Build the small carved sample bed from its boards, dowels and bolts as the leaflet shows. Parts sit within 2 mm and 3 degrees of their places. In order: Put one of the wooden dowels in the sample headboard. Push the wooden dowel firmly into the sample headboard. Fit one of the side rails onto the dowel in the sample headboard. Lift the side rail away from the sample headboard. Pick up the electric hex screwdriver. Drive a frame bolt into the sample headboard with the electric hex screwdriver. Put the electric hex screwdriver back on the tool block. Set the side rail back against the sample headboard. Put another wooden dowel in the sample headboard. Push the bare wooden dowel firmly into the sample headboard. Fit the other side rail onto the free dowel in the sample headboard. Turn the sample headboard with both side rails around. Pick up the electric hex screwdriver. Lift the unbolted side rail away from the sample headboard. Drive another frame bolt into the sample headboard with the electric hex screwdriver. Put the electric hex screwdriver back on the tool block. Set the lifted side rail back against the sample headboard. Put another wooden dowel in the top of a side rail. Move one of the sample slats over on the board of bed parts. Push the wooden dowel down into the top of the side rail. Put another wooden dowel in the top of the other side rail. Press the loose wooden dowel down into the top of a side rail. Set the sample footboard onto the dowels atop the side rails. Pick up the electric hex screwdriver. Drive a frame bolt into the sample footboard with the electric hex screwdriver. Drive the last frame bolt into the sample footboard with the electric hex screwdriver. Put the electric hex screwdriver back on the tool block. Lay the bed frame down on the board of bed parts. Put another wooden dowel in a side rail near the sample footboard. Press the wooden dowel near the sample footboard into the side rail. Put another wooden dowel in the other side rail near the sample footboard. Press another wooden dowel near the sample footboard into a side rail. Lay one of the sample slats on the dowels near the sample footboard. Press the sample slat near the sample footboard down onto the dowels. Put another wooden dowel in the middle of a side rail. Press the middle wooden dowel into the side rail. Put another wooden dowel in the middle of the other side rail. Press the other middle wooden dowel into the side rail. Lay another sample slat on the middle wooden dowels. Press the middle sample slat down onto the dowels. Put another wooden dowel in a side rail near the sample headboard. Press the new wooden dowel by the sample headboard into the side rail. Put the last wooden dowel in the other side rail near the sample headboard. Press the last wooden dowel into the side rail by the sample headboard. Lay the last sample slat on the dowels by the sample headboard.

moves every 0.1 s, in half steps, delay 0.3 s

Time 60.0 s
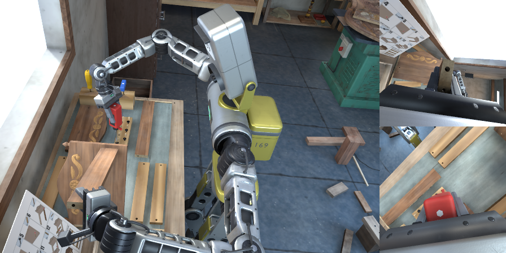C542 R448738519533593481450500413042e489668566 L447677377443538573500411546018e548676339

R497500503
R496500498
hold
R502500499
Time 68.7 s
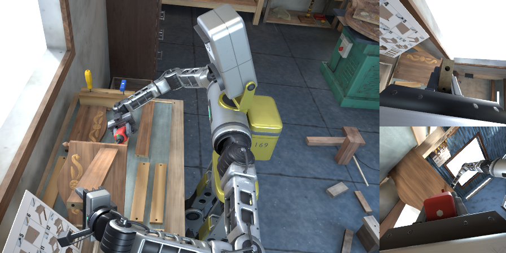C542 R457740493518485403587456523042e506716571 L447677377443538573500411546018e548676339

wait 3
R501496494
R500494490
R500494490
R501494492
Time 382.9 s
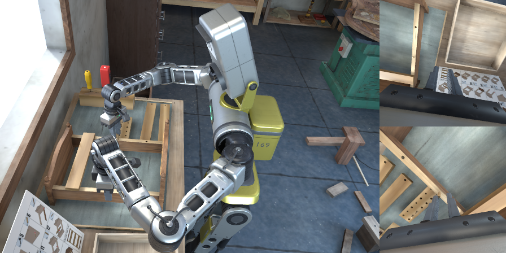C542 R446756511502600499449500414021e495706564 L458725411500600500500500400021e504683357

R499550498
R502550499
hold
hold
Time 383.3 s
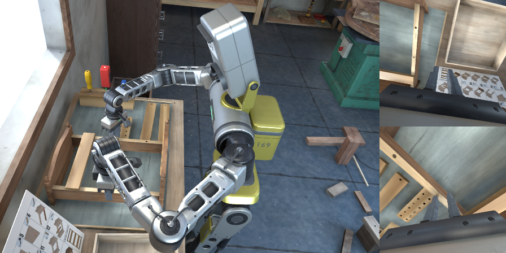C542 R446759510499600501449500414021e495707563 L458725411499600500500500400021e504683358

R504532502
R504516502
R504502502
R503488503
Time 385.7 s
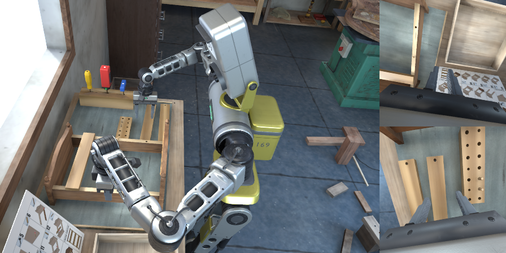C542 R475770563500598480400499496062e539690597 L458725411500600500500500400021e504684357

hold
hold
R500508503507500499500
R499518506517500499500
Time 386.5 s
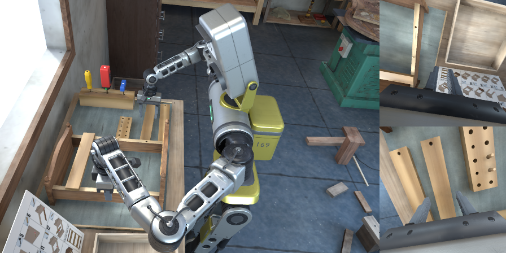C542 R477776567500599489400500503062e539691597 L458725411500600500500500400021e504684357

R500526503504500499500
R498516501
R500508500
hold
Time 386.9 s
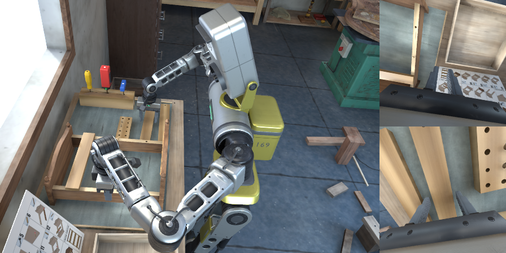C542 R478783569500600499400500504062e537697595 L458725411500600500500500400021e504684357

hold
R500500500500500500460
R500500500500500500460
R500500500500500500460
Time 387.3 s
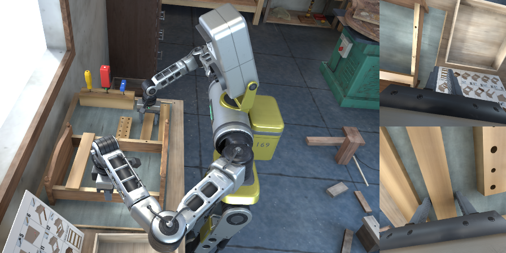C542 R478784569500600500400500504062e536697595 L458725411500600500500500400021e504684357

R500500500500500500490
R500500500500500500490
R500500500500500500490
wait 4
R500482500 L496500511505494493540
R499460498 L493500526512486486540
R497436487496500501500 L489498544521474475539
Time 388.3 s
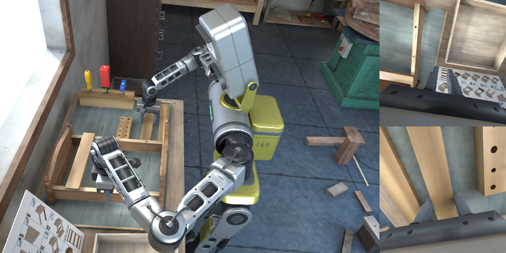C542 R478784569501600500400501503050e536697595 L458725412500600500501500400021e504684357

R498420468487500500500 L488498561531462468500
R494414441476500502500 L489498573536456461500
R492418417464500500500 L493496577539454459500
R491422399456498499500 L504494579541456459500
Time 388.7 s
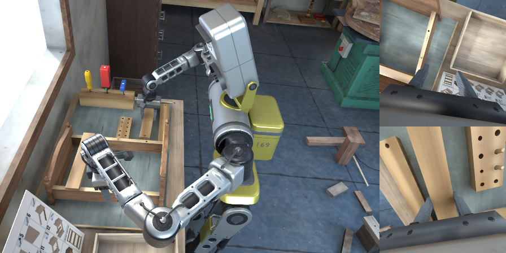C542 R477772565500600495400500504050e538691596 L456724421516597517520514403066e498686363

R488426386452498500500e489496499 L517492579544456459500
R487426382450498502500 L529492574546456461500
R487424385450498502500 L534492568547458462500e537546476
R490424385452498500500 L532492559547458462500
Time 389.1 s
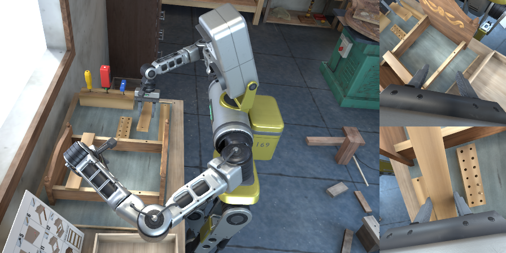C542 R475752541500592460400501502050e538688597 L457723441533574559563530428066e496694368

R487424385452500500500 L529494549547458462500
R485422386449500500500 L525496534546458461500
R490420388449498500500 L519496521544460459500
R489420391450498502500 L514498514543462461500
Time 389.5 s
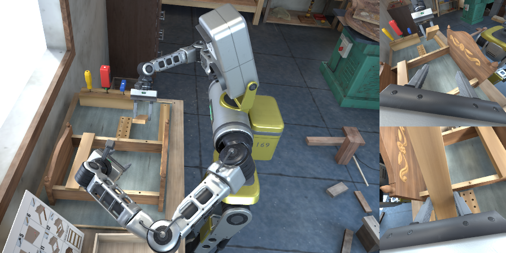C542 R472735515500571429400501501050e533693595 L464722453525538589589526464066e506705362

R486420390450500502500 L510500510536466466500
R488420392450500502500e456550461 L507500505526474474500e552536497
R489420394452498500500e454552452 L504500502517484483500e539534504
R490426401454498501500e453556445 L504500502509492492500
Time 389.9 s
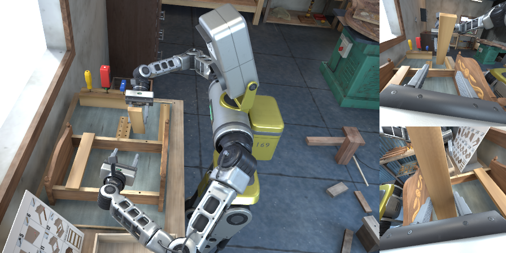C542 R470719493501543410400501500050e525703589 L467721456507508599599507493066e521715358

R490434413460500501500e461552444 L501500502503498497500
R494452438470500501500e472540453
R496468460480500501500e484526467
R498486481490500500500
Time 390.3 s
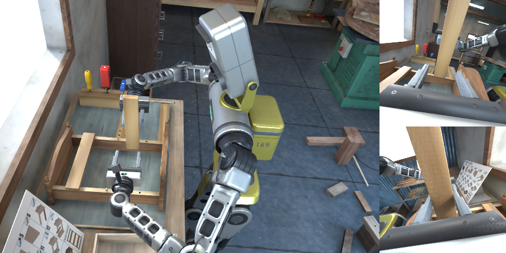C542 R468701469502507400400500498050e514715577 L467721456499499600600499501066e526720358

R499496496
hold
hold
L500498513
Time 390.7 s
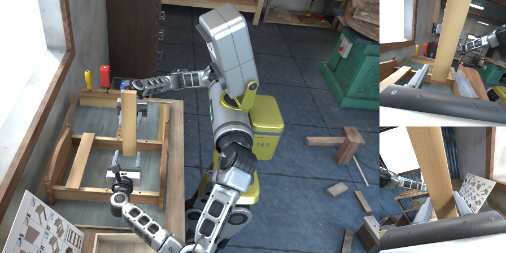C542 R467698466502500400400500498050e512718573 L467721456499499600600500501066e526719358

L500498528497500500500
L500498541
R500500500 L500500548497498500500
L499500547
L498500540
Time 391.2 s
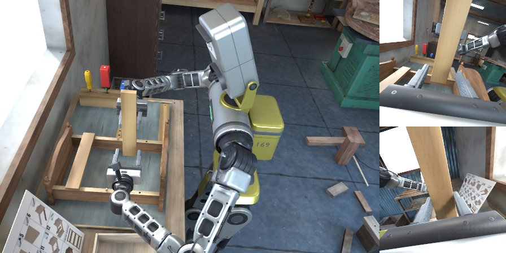C542 R467699466502500400400500498050e512718573 L467721460499501600600500501066e523721361

L500502528
L501500517
L500500510
L500500503
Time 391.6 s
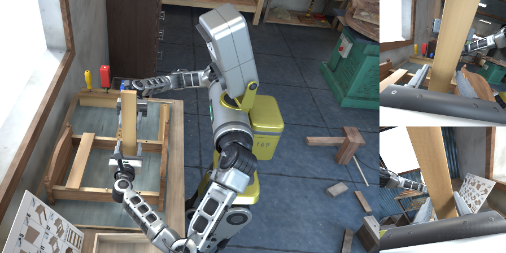C542 R467699466502500400400500498050e512718573 L467721470498501600600499502066e519723365

hold
hold
hold
L500500500500500500460
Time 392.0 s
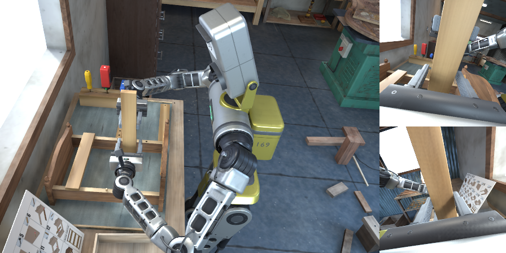C542 R467699466502500400400500498050e512718573 L467721472498502600600499502066e519723365

L500500500500500500460
L500500500500500500460
L500500500500500500490
L500500500500500500490
L500500500500500500490
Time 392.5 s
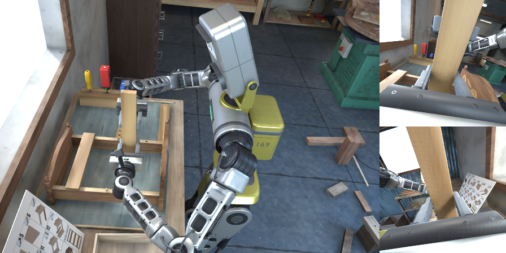C542 R467699466502500400400500498050e512718573 L467721472498502600600499502049e519723365

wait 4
R500500500500500500519
hold
hold
hold
R501500507
R501500520
R500500538
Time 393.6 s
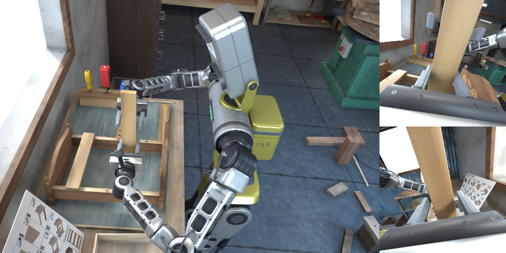C542 R467699466502500400400500498069e512718573 L467721472498502600600499502049e519723365

R500500554
R498500555
R499500544
R500500526
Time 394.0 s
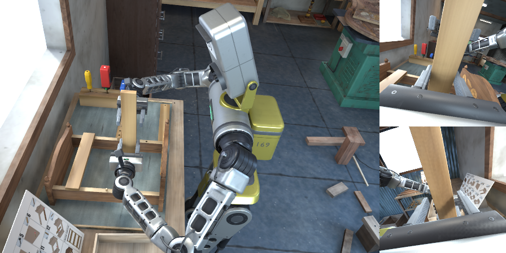C542 R467699474502501400400500498069e517718577 L467721472498502600600499502049e519723365

R500500510
hold
hold
L488498497492500499500
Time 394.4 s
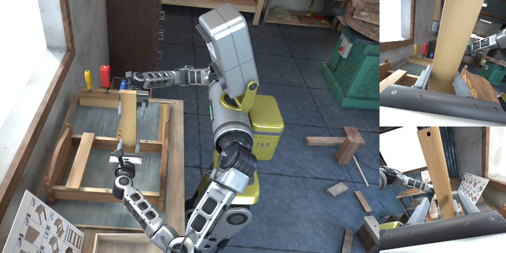C542 R467699480502501400400500498069e520717579 L467721472498502600600499502049e519723365

L471496493480502498500
L448494486465502498500e440432492
L428494481452500495500e425412499
L417496477444500494500e420408515
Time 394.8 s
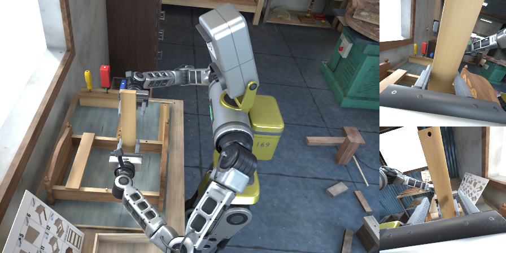C542 R467699480502501400400500498069e520717579 L464721471499509600600499501049e515719365

Re501494504 L416504475439502495500e421412535
L420516474438502499500e429420549
L432530475437502502500e440430556
L453548476438504503500e451444557
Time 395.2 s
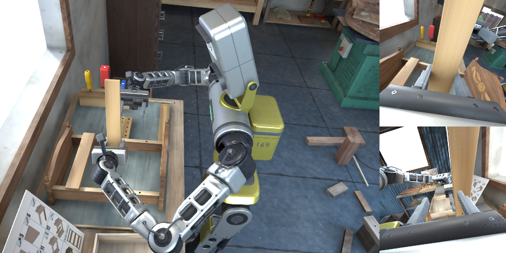C542 R467699480502500400400500498069e520716580 L449721467501543590600495501049e498700368

L472562478438506503500
L502572480437504504500
L527578483438502506500
L546578487444502507500
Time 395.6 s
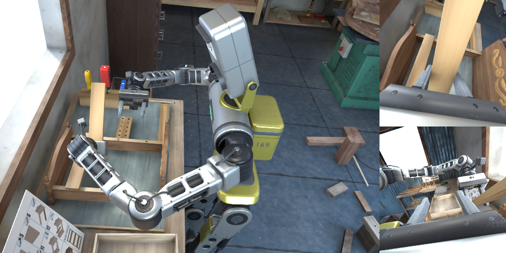C542 R467699480502500400400500498069e520716580 L436730461503581559600496501049e486687381

L551570490451502503500
L542552492463502502500e488492536
L527532496477502500500e493496523
L514514499490500500500e499504508
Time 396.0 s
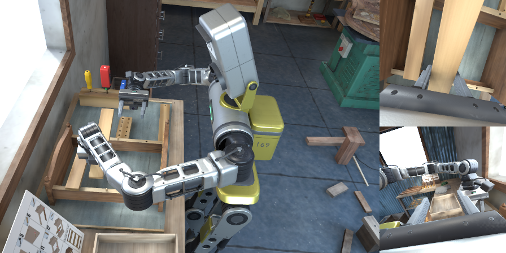C542 R467699480502500400400500498069e520716580 L443747457500599515600500500049e482684391

Le500504503
hold
hold
R497508505508500501460
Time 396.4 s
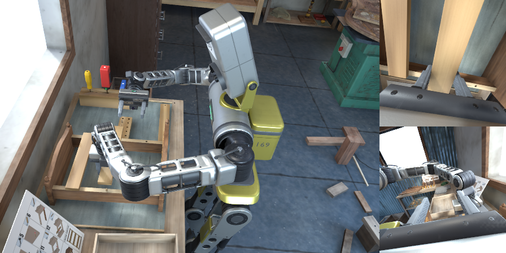C542 R467698480502500400400500498069e520716580 L448753456499600499600501500049e481684394

R492520512520500499460 L500498500503500500500
R486534521536500500474
R480548529547500501500 L500500500
R474556538557502501500
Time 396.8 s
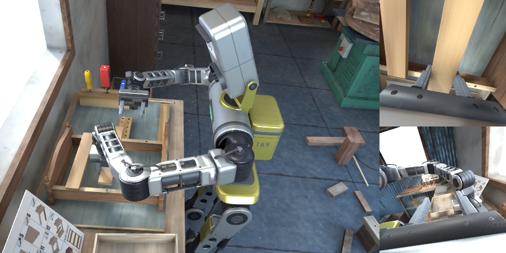C542 R466701481502508400400500498029e519714581 L448753456499600500600501500049e481684394

R475560543562502501500
R472560545564500500500
R474560547564500500500
R472558548564502500500
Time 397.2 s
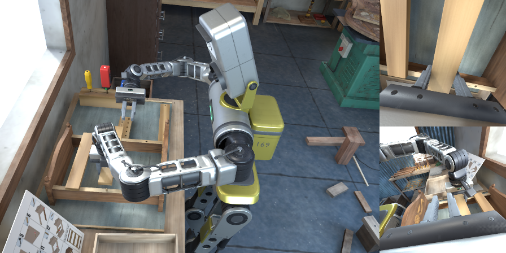C542 R462711488501542409400500499022e514703583 L448753456499600500600501500049e481684394

R473556550565502501500
R473556550565500501500e455470472
R474554551564500500500
R475548548561502500500
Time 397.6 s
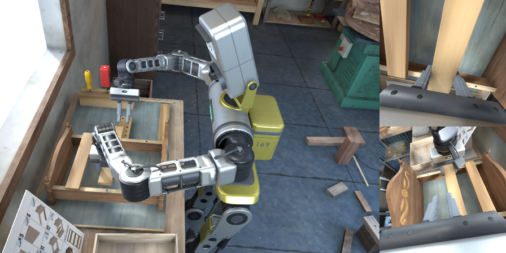C542 R455726500500584445400500500022e505697579 L448753456499600500600501500049e481684394

R478540543554502500500
R485528533538500500500
R491518520526500500500
R495508509
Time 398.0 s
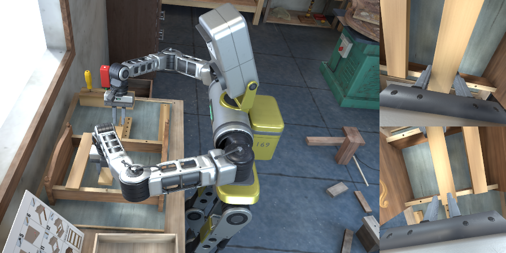C542 R450736510500599483400500500022e496693572 L448753456499600500600501500049e481684394

hold
hold
hold
hold
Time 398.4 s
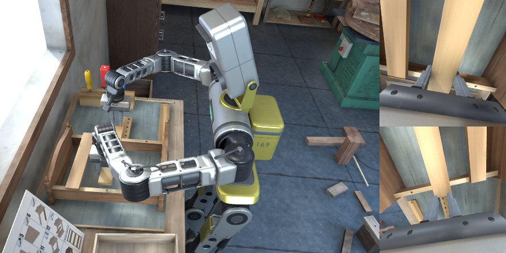C542 R448739514500600500400500501022e494692569 L448753456499600500600501500049e481684394

R502518499 L500510500500500500500
R502536499501500502500 L502522499
R501550502 L502532499497500500500
R502558499500498500500 L502534499497500500500
R502554499 L502530499
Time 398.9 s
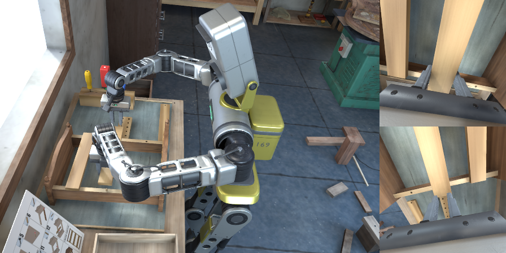C542 R448742514500600499400500501022e494694569 L448755456499600500600501500049e481685394

R502542499 L500522500
R500530500 L500512500
R500522500 L500508500500500500500
R500514500 L500508500
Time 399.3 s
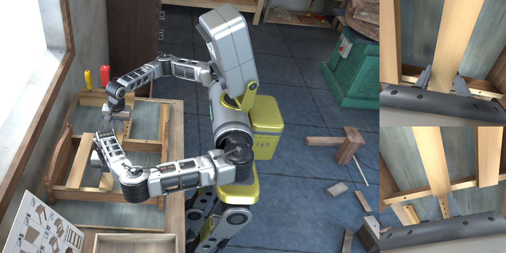C542 R448754514500600500400500500022e495699569 L448762456500600498600500500049e481689396

R500508500 L500508500
R500506500
R500506500
hold
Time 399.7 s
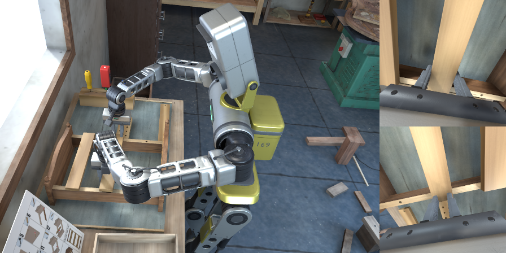C542 R448757513500600500400500500022e495700568 L448763456499600498600501500049e481689396

hold
L498500501
hold
hold
hold
L500500500
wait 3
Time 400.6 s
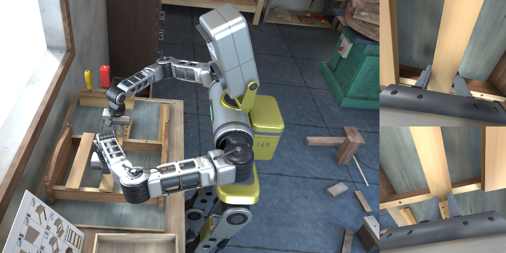C542 R448757513500600500400500500022e495700568 L448763456499600498600501500049e481689396

L500500500500500500514
hold
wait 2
L499498498
L498486494
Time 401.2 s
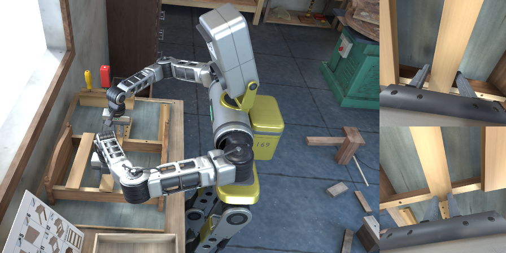C542 R448757513500600500400500500022e495700568 L448763456499600498600501500063e481689396

L500472487
L501462469502500499500
L499458454503500497500
L499470454
L500484462502502499500
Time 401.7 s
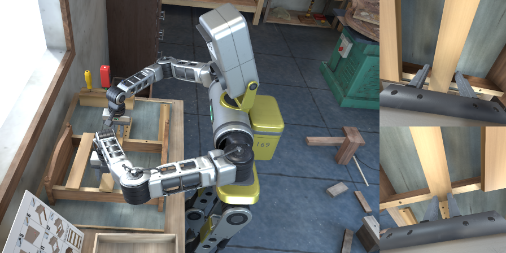C542 R448757513500600500400500500022e495700568 L448757452500600498600500500063e482686392

L500494477
hold
hold
L498502501500500500460
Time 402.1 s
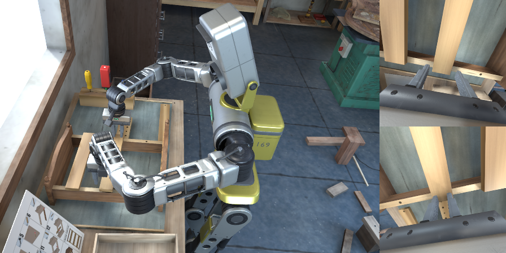C542 R448757513500600500400500500022e495700568 L448753444500600500600500499063e485684384

L498502501500500500460
L500500500500500500479
L500500500
hold
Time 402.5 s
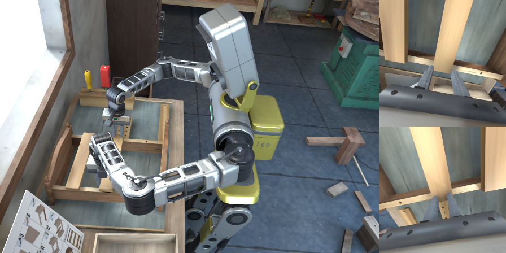C542 R448757513500600500400500500022e495700568 L448753444500600500600500499023e485684384

R500506500 L498506501
R500510500 L500516500
R500516500 L500526500
R501522502 L500532500
R501526502 L500532500
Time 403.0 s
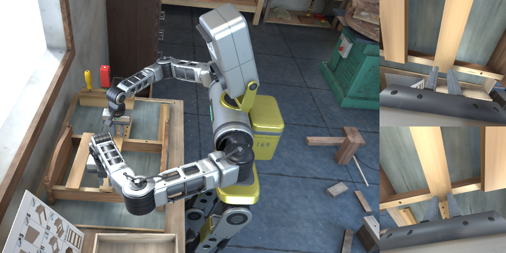C542 R448757513500600500400500500022e495700568 L448754444500600500600500499022e485685384

R501532502 L499532498
R500534500 L499534498
R501536502 L499534498e500508503
L500536500
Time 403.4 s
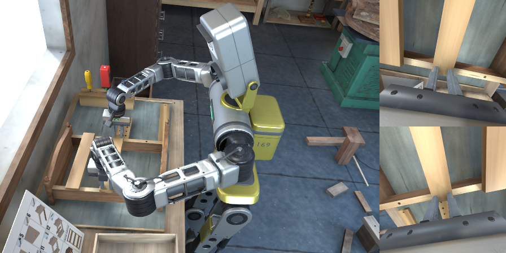C542 R448758513499600500400499500022e495701568 L448758444500600500600500499022e485687385

hold
hold
R500526500502500499495 L499528498
R500514500 L499514498
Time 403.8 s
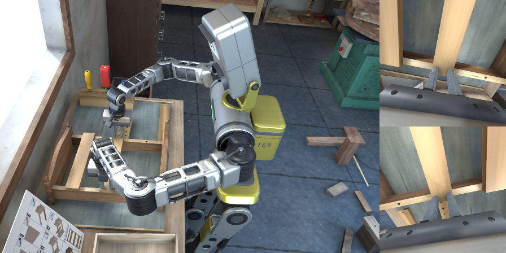C542 R448758513499600500400499500022e495701568 L448758444500600500600500499022e485687385

R498492501 L500492500
R498468504498502501500 L500468497
R498454514497512503500 L503440488501506502500
R501464530495526504500 L508432475501518502500
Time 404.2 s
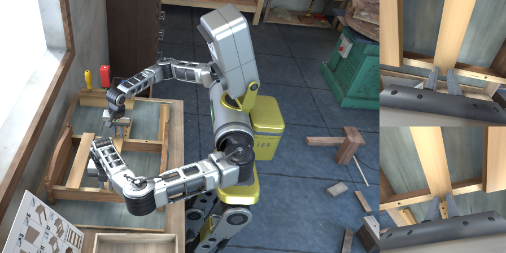C542 R448757514500600500400500500017e495701568 L448757444501600499600499499022e485686385

R497494554491544505500 L512436454500532500500
R493522575486560508500 L519438434499544498500
R492538589485572510500 L523438420500554500500e543464432
R491546597483578511500 L525438413500560500500e550468432
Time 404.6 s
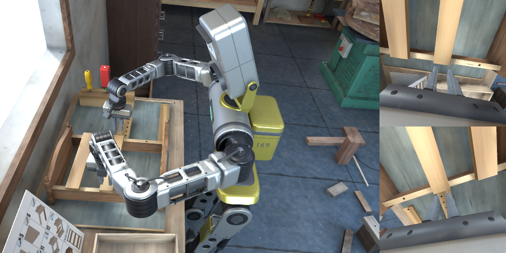C542 R448752520497600496402498520017e500698574 L450744438500600500599500485022e488680377

R491548594485576510500 L524444414499558498500e554474436
R494542585486566508500 L521452424499552498500
R493530562489548506500 L516464446499540498500
R495520542493532503500 L511478466500526500500
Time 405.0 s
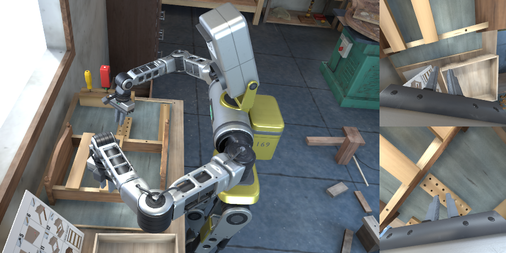C542 R446761541485598489429497570017e514699585 L455731420500600500584500445022e499673362

R496510521497516503500 L503490482500512500500
R499504506
hold
hold
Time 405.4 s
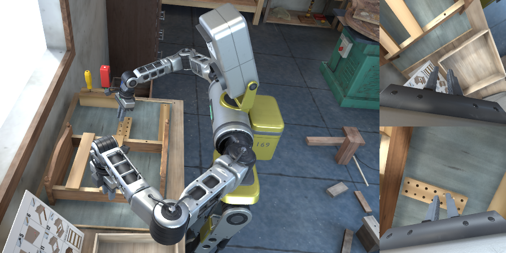C542 R445766551479597488450500587017e520699589 L458725411500600500570500429022e505671356

R502514499500500500500 L500502500
R504528499
R504540499
R502542499
R502534499
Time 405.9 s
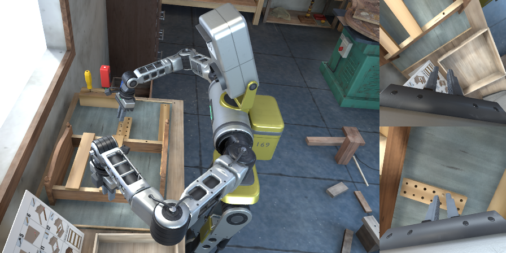C542 R445769551479597488450500587017e520700588 L458725411500600500570500429022e505671357

R503522500
hold
R500502500
hold
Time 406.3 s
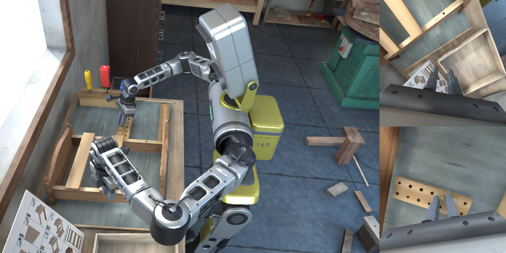C542 R446776551479597488450500587017e520703587 L457725411500600500570500429022e505671357

hold
R500500500500500500483
hold
hold
hold
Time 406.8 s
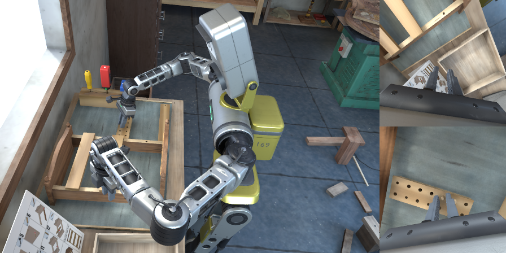C542 R446776551479597488450500587017e520703587 L458725411500600500570500429022e505671357

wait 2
R500488500e497488503
R502474499
R502456493
R505444481499496498500
